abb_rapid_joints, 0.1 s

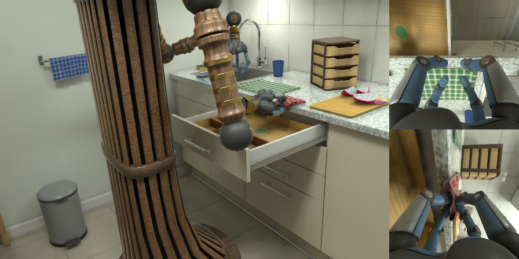R joints -84 -21 34 109 -65 -53 126, 631 -42 924, 99 1 -17, 12 -71 69, 8, tips 0 -16 173, 11 1 171, 2 12 172, -12 -2 172. L joints 57 51 -73 108 55 -114 -8, 638 315 1028, 0 0 -100, -71 71 0, 50, tips 0 35 179, 35 0 179, 0 -35 179, -34 0 179. Torso joints 455. Base. Camera -528 -1170 1413, 47 81 -35, 84 -53 -8
T_ROB_R: MoveAbsJ [-84.3,-20.6,34.1,109.0,-65.4,-52.7,125.8], vmax, fine, tool0;
T_ROB_R: g_MoveTo 8.1;
T_ROB_R: Set_thumb [0.0,-15.5,173.4];
T_ROB_R: Set_index [11.2,1.5,171.2];
T_ROB_R: Set_middle [2.2,12.2,171.9];
T_ROB_R: Set_ring [-12.0,-1.9,171.9];
T_ROB_L: MoveAbsJ [57.3,51.5,-72.8,108.3,55.3,-114.3,-7.8], vmax, fine, tool0;
T_ROB_L: g_MoveTo 49.5;
T_ROB_L: Set_thumb [0.0,34.5,179.2];
T_ROB_L: Set_index [34.6,0.2,179.0];
T_ROB_L: Set_middle [0.1,-34.6,179.0];
T_ROB_L: Set_ring [-34.3,0.1,178.8];
Set_torso [454.7];
Set_base [0.0,0.0,0.0];

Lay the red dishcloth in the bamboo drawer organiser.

T_ROB_R: MoveAbsJ [-84.2,-20.4,34.4,108.9,-65.2,-52.4,125.6], vmax, fine, tool0;
T_ROB_R: g_MoveTo 0.0;
T_ROB_R: Set_thumb [0.0,2.0,162.0];
T_ROB_R: Set_index [-13.8,0.4,152.9];
T_ROB_R: Set_middle [0.3,-14.8,151.6];
T_ROB_R: Set_ring [15.0,0.0,151.7];
T_ROB_L: Set_thumb [0.0,34.6,179.2];
T_ROB_L: Set_index [34.7,0.2,178.9];
T_ROB_L: Set_middle [0.1,-34.7,179.0];
T_ROB_L: Set_ring [-34.4,0.1,178.7];
